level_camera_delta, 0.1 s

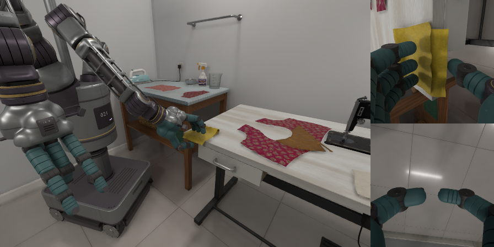R -377 332 382, 0 100 -1, 85 0 -52, 20, tips 0 -26 208, 37 164 206, 0 23 211, -37 164 206. L 37 405 771, 65 64 42, -44 76 -48, 58, tips 0 45 232, 37 -41 234, 0 -42 234, -37 -42 235. Camera 514, -1 39 92, 100 2 0

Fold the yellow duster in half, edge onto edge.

R500500500500500500501t500500500i500501500m500500500r500500500 L503494502501500500501t500500500i500499500m500499500r500500500
